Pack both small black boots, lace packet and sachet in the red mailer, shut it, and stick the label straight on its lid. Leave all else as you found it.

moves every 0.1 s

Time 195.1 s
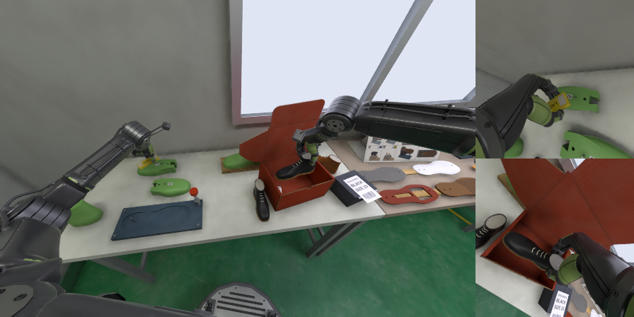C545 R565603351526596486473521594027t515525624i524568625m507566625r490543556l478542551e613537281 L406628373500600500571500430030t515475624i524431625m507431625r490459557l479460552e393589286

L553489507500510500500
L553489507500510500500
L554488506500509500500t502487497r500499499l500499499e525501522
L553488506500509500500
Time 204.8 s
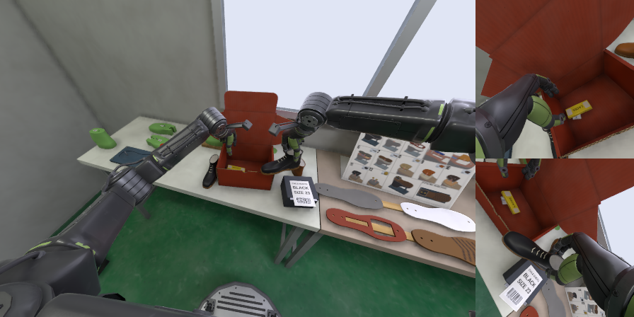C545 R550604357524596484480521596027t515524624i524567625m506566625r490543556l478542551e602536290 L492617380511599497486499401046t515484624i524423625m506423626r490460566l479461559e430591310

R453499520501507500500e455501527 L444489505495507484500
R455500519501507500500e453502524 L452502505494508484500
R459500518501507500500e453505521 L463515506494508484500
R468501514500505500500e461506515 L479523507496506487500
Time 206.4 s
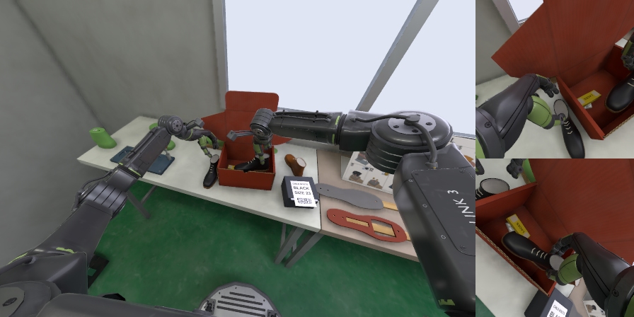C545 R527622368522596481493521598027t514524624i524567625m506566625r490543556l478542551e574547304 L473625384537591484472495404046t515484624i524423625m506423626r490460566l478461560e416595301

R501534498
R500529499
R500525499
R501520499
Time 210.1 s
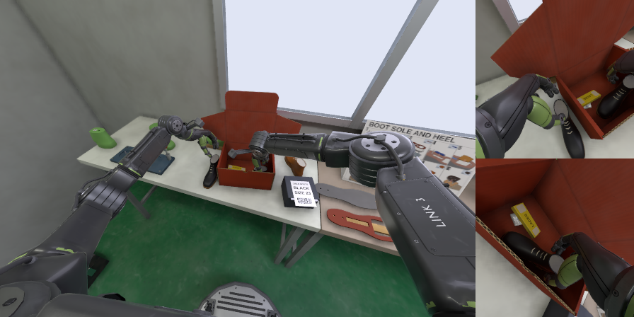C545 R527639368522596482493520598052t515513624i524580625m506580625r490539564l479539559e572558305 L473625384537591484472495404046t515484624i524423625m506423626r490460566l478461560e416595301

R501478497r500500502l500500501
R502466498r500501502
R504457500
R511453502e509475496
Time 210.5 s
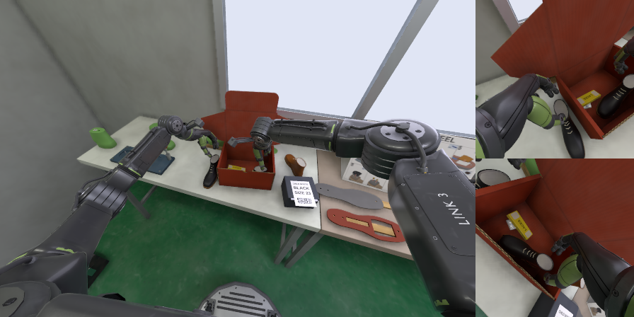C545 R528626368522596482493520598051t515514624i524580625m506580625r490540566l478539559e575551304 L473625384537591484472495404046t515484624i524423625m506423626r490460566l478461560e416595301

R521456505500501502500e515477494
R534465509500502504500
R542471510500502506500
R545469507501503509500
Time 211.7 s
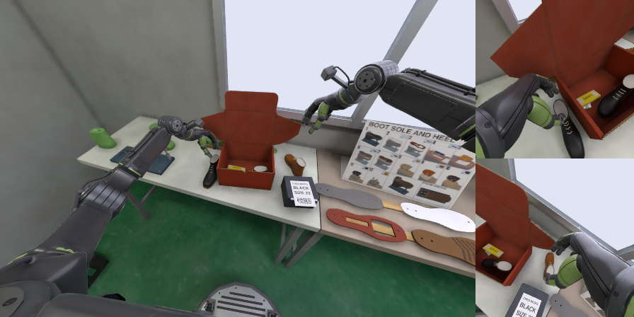C545 R568583375467594493505509599051t515514624i524580625m506580625r490540566l478539559e612543283 L473625384537591484472495404046t515484624i524423625m506423626r490460566l478461560e415595301

R515494510505507516500
R512501513505506516500
R510506515505506517500
R509508515505506517500
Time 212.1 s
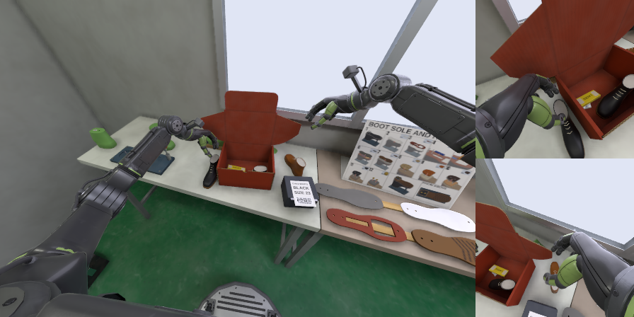C545 R572584380447585502512505599051t515514624i524580625m506580625r490540566l478539559e615550281 L473625384537591484472495404046t515484624i524423625m506423626r490460566l478461560e415595301

R508508516506507516500 L500499499
R507509516506507515500
R506508514505506514500
R505506510504504511500
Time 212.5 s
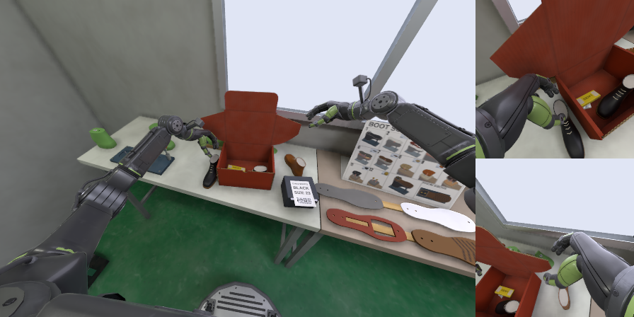C545 R575587388430570514520501598051t515514624i524580625m506580625r490540566l478539559e615559282 L473625384537591484472495404046t515484624i524423625m506423626r490460566l478461560e415595301

R503504506503503507500e497508503
R501501502
R500498499501501501500
hold
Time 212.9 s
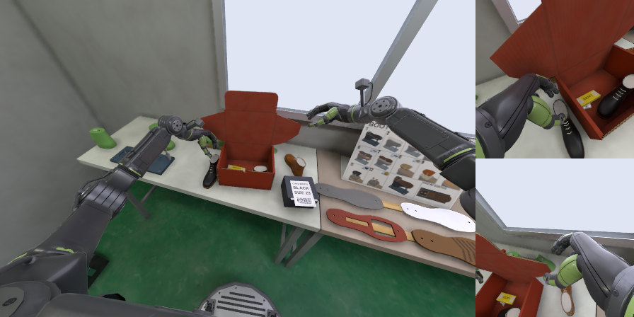C545 R576588390425564518523500597051t515514624i524580625m506580625r490540566l478539559e615561282 L473625384537591484472495404046t515484624i524423625m506423626r490460566l478461560e415595301

hold
R499499499
Lt500503500i500496500m500497500
L500501499t500515500i500484500m500485500
L500504499t500516500i500484500m500484500
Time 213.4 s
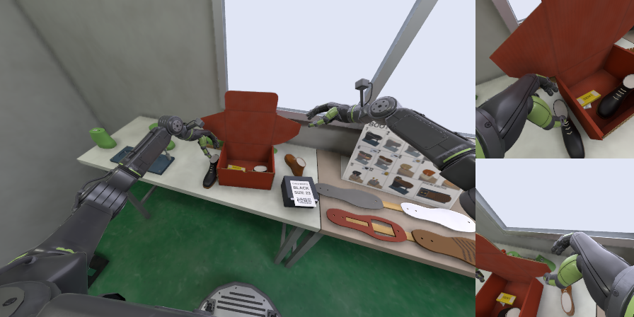C545 R576588390425564518523500597051t515514624i524580625m506580625r490540566l478539559e615561282 L473626384537591484472495404065t515492625i524413626m506413626r490460566l478461560e415595301

L500506498
L501505498
L501505499t500502500
L500506499
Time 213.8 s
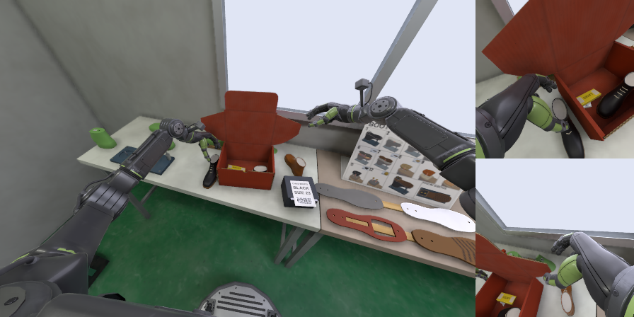C545 R576588390426564518523500597051t515514624i524580625m506580625r490540566l478539559e615561282 L473628384537591484472495404080t515501624i524406625m506406626r490460566l478461560e416596301

L500509498
L500511498
L500513498
L500515499
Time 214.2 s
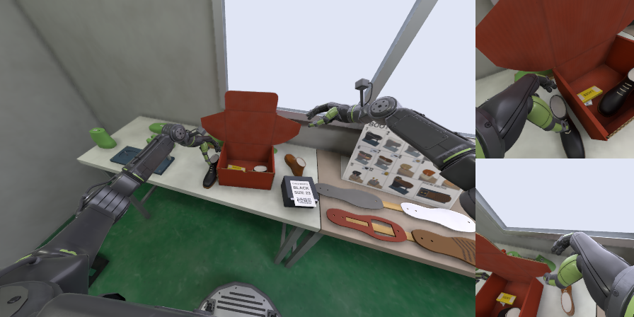C545 R576588390426564518523500597051t515514624i524580625m506580625r490540566l478539559e615561282 L473634383537591484472495404080t515501624i524406625m506406626r490460566l478461560e416598299

L500516499
L500515498
L499509498
L499503498
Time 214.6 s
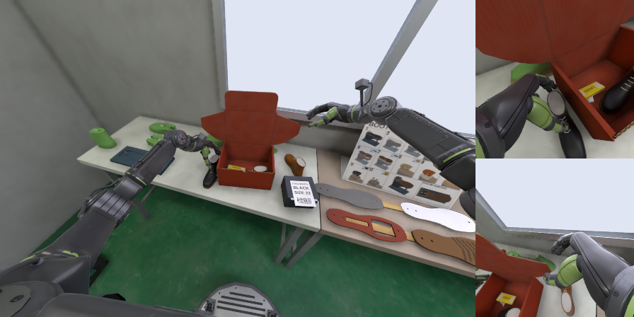C545 R576588390426564518523500597051t515514624i524580625m506580625r490540566l478539559e615561282 L473640383537591484472495404080t515501624i524406625m506406626r490460566l478461560e417600298

hold
hold
Lt500495500i500505500m500505500
hold
Lt500495500i500505500m500505500
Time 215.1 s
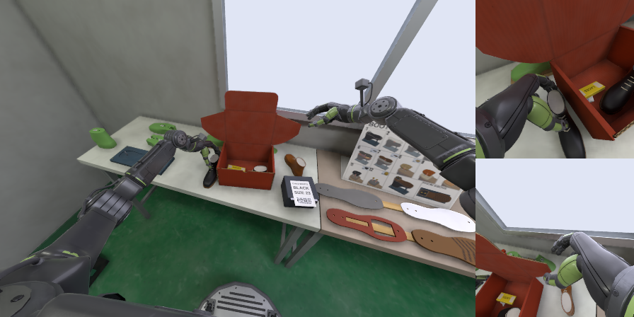C545 R576588390426564518523500597051t515514624i524580625m506580625r490540566l478539559e615561282 L473640383537591484472495404072t515497624i524411625m506410626r490460566l478461560e417601298

Lt500502500i500505500m500505500
Li500505500m500505500
Li500505500m500505500
Li500505500m500505500
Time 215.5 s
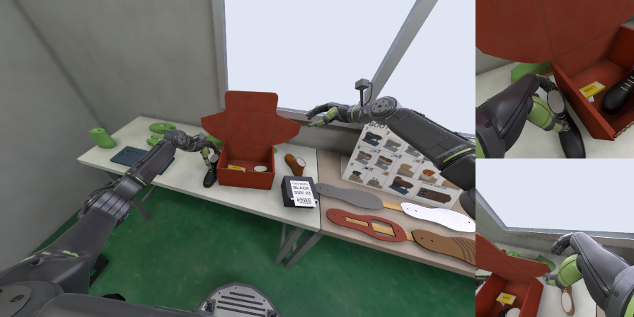C545 R576588390426564518523500597051t515514624i524580625m506580625r490540566l478539559e615561282 L473640383537591484472495404068t515499624i524417625m506416626r490460566l478461560e417601298

Li500505500m500501500
Li500505500
Li500501500
Lt500490501i499504500m500506499r500500499l500500499
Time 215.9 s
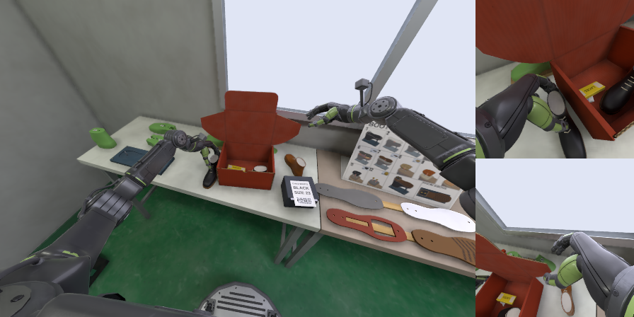C545 R576588390425564518523500597051t515514624i524580625m506580625r490540566l478539559e615561282 L473640383537591484472495404067t515500624i524420625m506417626r490460566l478461560e417601298

Lt501478500i499509499m500511498r500500497l501500497
Lt501469498i499514498m500515497
Li499515498r500500497l501499497
L500495499t501471497i498516497m500515496r500500497l501499497
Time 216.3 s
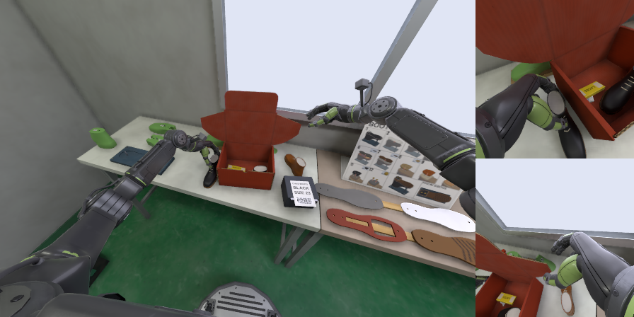C545 R576588390426564518523500597051t515514624i524580625m506580625r490540566l478539559e615561282 L473640383537591484472495404060t516496625i524421625m506420625r490460563l479461557e417600298

L500484499t501471497i498516497r500500497
L499472500500499499500r500500497l500500498
L499460501500498499500t502471497i499514498r500500497l500500498
L497455501500495500500
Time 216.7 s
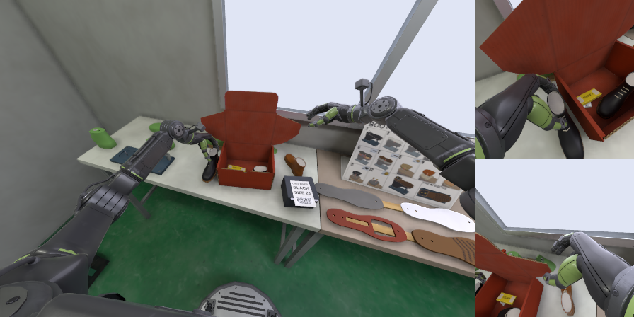C545 R576588390426564518523500597051t515514624i524580625m506580625r490540566l478539559e615561282 L473629383538591484473495404057t514495625i524423625m506422625r491460559l479460554e416597300

L492456501500489500500r499499498l500499498
L489461500500484500500
L489466500500482500500
L491470500500481500500m499512497r500499499l500499499
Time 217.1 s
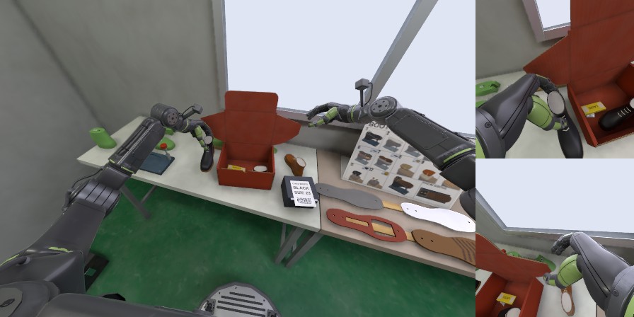C545 R576588390426564518523500597051t515514624i524580625m506580625r490540566l478539559e615561282 L469611385541591495498495400057t514494625i524424625m507422625r490459557l479459552e412592301

L496474500500481500500
L503479499499481500500
L510484497499481500500t503472497r500498499
L516488497500481500500
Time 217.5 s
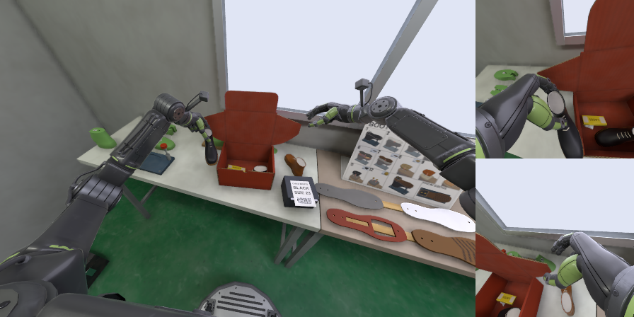C545 R576588390426564518523500597051t515514624i524580625m506580625r490540566l478539559e615561282 L471603385540591506526495404056t514494625i524423625m506422625r490458556l478458551e414590303

L522493496500481500500
L526496495500481500500e526498513
L529498495499481500500
L530500496499481500500
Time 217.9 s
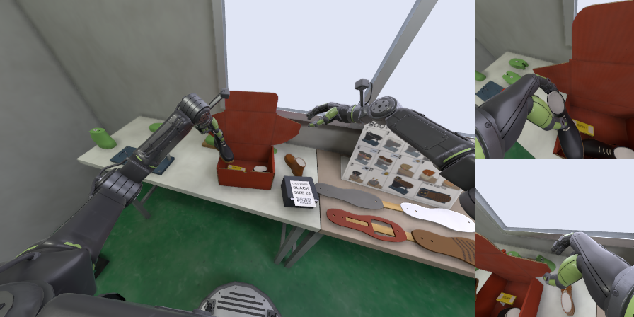C545 R576588390426564518523500597051t515514624i524580625m506580625r490540566l478539559e615561282 L483602384537591517553495415056t515494625i524423625m506422625r490457556l478458551e424590308

L530501497500481500500
L528501498500481500500
L526500499500482500500
L525500500500482500500
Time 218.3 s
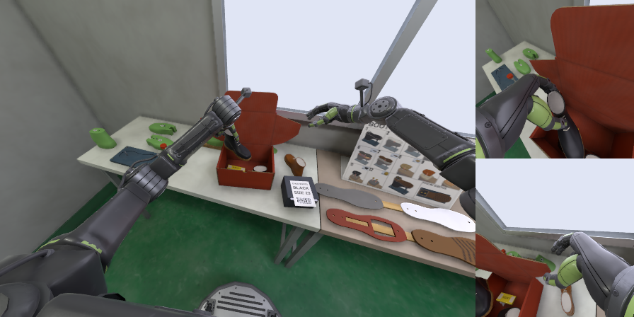C545 R576588390425564518523500597051t515514624i524580625m506580625r490540566l478539559e615561282 L493603384531591526572495431056t515494625i524423625m506422625r490457556l478458551e441590312

L524501501500481500500
L522501502500481500500
L521502503499481500500
L519501503499483500500
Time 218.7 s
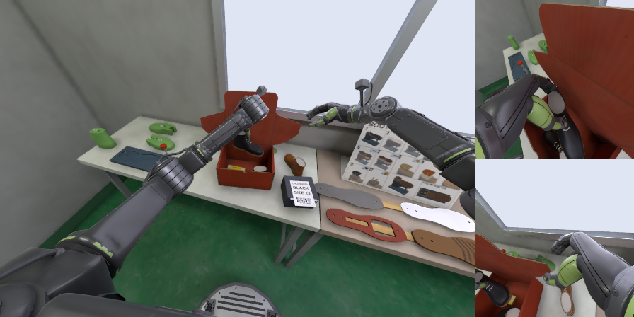C545 R576588390425564518523500597051t515514624i524580625m506580625r490540566l478539559e615561282 L504604387521592534590495457056t515494625i524424625m506422625r490457556l478458551e459586314

L515500503500487500500e529482501
L509500501501491500500e518485501
L502499500
L499498499500499499500
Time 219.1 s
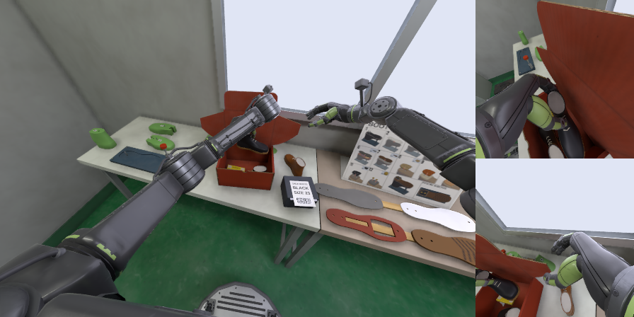C545 R576588390425564518523500597051t515514624i524580625m506580625r490540566l478539559e615561282 L507604388517591537594496467056t515494625i524424625m506422625r490457556l478458551e467580314

hold
hold
L500506503e504497501
L501515506500499500500e504494501
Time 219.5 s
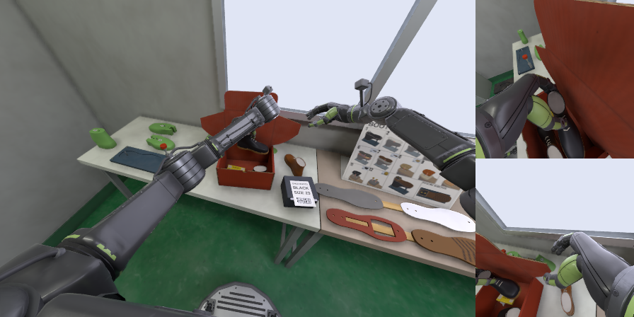C545 R576588390425564518523500597051t515514624i524580625m506580625r490540566l478539559e615561282 L508607389517591537595495468056t515494625i524424625m506422625r490457556l478458551e467580314

L501525505500498500500e503496500
L500532502e500502499
L499536500e499504499
L498536499e499504499
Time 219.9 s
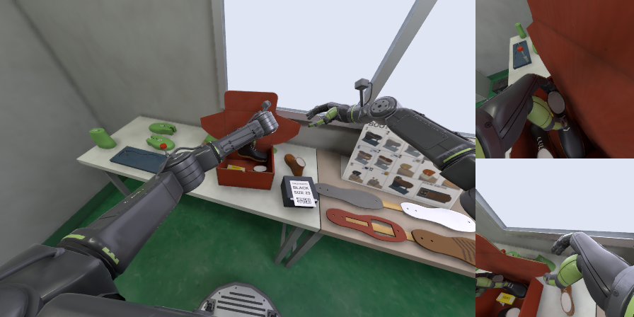C545 R576588390425564518523500597051t515514624i524580625m506580625r490540566l478539559e615561282 L508622390516591537595495469056t515494625i524424625m506422625r490457556l478458551e467580314

L498533499e501503498
L498530498e504502499
L499525498e505500499
L499521499e506501498
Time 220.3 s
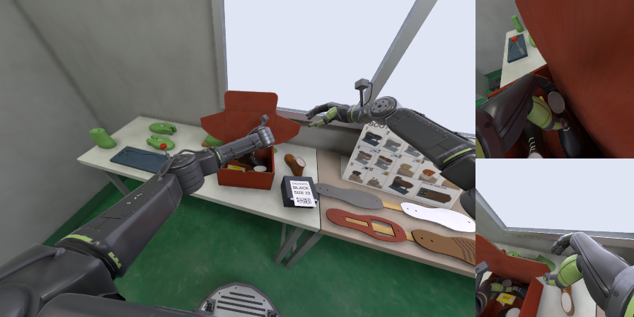C545 R576588390425564518523500597051t515514624i524580625m506580625r490540566l478539559e615561282 L508634390516591537595495469056t515494625i524424625m506422625r490457556l478458551e467582314

L499516499e507501498
L499511498e506501498
L499504498e504500498
L498501498e504500499
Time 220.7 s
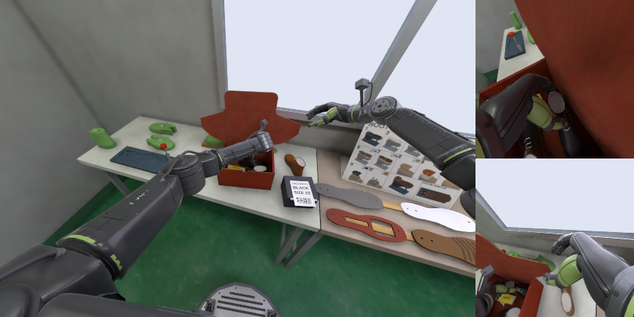C545 R576588390425564518523500597051t515514624i524580625m506580625r490540566l478539559e615561282 L508639390517591537595495469057t516494625i524423625m506422625r490457556l478458551e468582313

hold
hold
Rt500505500i500495500m500495500 L499500499t501479498i499510498m500509498
Lt500493500i500504500m500503500
Rt500505500i500495500m500495500 Lt500501500i500499500m500499500
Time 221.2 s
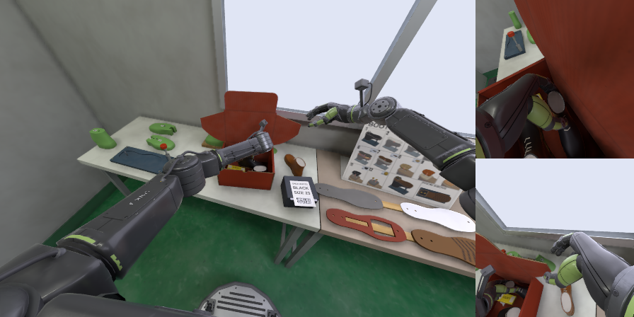C545 R576588390425564518523500597044t515517624i524576625m506576625r490540566l478539559e615561282 L508639390517591537595494469058t516495625i524423625m506422625r490457556l478458551e468582313

Rt500504500i500496500m500497500 Lt500503500i500497500m500497500
Rt500499500i500501500m500500501 Lt500504500i500495500m500495500
Rt500506499i500497500m500497499r500500499l501500499 Lt499505500i500487500m500489500r500502504l500501504
Rt500502500i500499500m500499500r499500500l501500500 Lt499505500i500490500m500491500r500501504l500501503
